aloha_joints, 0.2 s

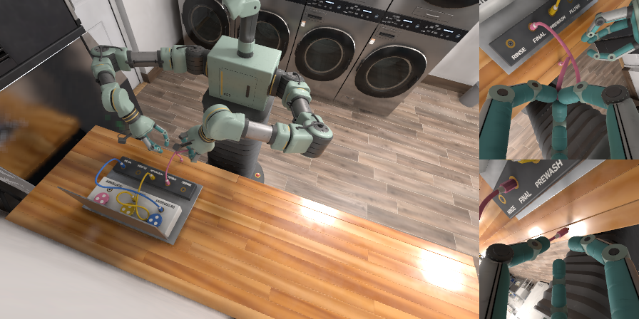R joints 95 66 -89 117 -89 79 1, 432 -214 113, 5 54 -84, -90 -34 -28, 27, tips 0 -22 146, 19 11 146, -19 11 147. L joints 106 22 -84 96 -88 85 -44, 462 -52 226, -5 -50 -87, -8 -86 50, 4, tips 0 8 132, 9 -6 134, -10 -5 133. Torso joints 478. Base. Camera 832 208 866, -52 -11 -85, -32 94 8
[1.855, 0.384, -1.471, 1.680, -1.541, 1.476, -0.768, 0.03, 0.000, 0.008, 0.132, 0.009, -0.006, 0.134, -0.010, -0.005, 0.133, 1.661, 1.148, -1.557, 2.037, -1.552, 1.371, 0.012, 0.19, 0.000, -0.022, 0.146, 0.019, 0.011, 0.146, -0.019, 0.011, 0.147, 0.478, 0.000, 0.000, 0.000]

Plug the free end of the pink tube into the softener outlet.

[1.855, 0.373, -1.468, 1.688, -1.544, 1.468, -0.747, 0.00, 0.000, 0.000, 0.127, -0.003, 0.002, 0.124, 0.003, 0.001, 0.124, 1.662, 1.148, -1.557, 2.037, -1.553, 1.371, 0.013, 0.19, 0.000, -0.021, 0.146, 0.018, 0.011, 0.147, -0.019, 0.010, 0.147, 0.478, 0.000, 0.000, 0.000]
